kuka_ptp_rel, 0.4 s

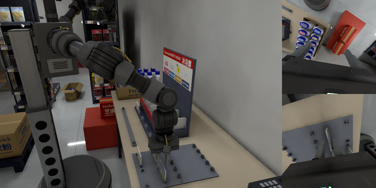R joints 81 78 -120 69 -54 12 7, 346 -715 67, 0 0 -100, -98 21 0, 24. L joints -39 142 51 103 -78 36 145, 494 343 449, 0 0 -100, 0 100 0, 110. Torso joints 792. Base. Camera 25 -1207 607, 39 84 -38, 90 -43 -1

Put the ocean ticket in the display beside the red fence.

R: PTP_REL {A1 -4.03, A2 -1.81, A3 -0.21, A4 -1.83, A5 4.07, A6 1.18, A7 1.27}
L: PTP_REL {A1 0.05, A2 -0.09, A3 0.00, A4 0.09, A5 -0.01, A6 -0.03, A7 0.02}
